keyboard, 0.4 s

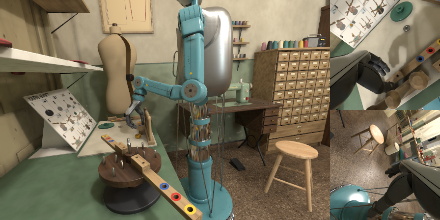R 262 329 1196, -9 96 -27, 98 4 -19, 96, tips 15 -12 123, 21 106 124, 4 106 125. L -158 266 798, 31 95 7, 92 -32 21, 29, tips 15 -25 125, 24 -69 126, 6 -68 125. Base. Camera 329, -1 24 97, 100 5 0

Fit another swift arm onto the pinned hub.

L> d5 f25 w4 x7 thumb 0 -5 -1 index 0 3 -1 middle 0 1 0
